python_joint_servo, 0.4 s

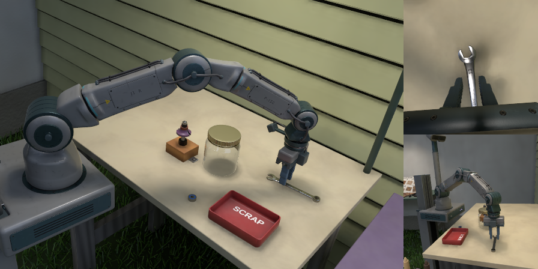R joints 28 62 -11 55 12 64 43, 635 -367 26, 0 0 -100, 99 15 0, 28. Torso joints 587. Base. Camera -291 -865 763, 62 59 -52, 73 -67 11
arm.servo_j([0.481, 1.077, -0.201, 0.962, 0.202, 1.118, 0.755])
arm.gripper.move(0.028)
torso.move(0.587)
base.move(0.000, 0.000, 0.000)

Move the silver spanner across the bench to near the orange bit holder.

arm.servo_j([0.480, 1.094, -0.198, 0.969, 0.204, 1.093, 0.748])
